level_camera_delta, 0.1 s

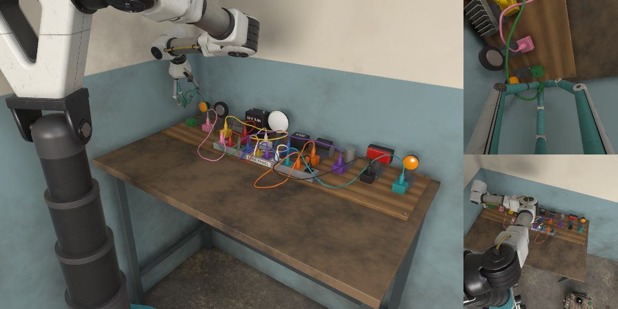R -196 476 1404, 1 92 39, -100 3 -5, 7, tips 0 -9 198, 10 6 198, -8 4 198. Base. Camera 608, -1 46 89, 100 1 0

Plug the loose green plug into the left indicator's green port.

R508503523502478490501t500515495i480488491m519488491 B500500500
